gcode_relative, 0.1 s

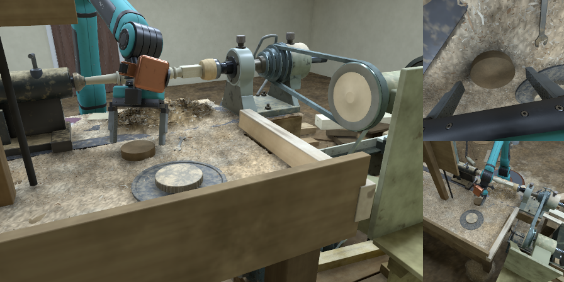R 783 70 37, 30 -19 -93, 53 85 0, 110. Camera 1513 -37 326, -86 35 -38, 38 92 -2

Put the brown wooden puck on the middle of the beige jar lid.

G91 G1 X0.9 Y-0.9 Z-3.6
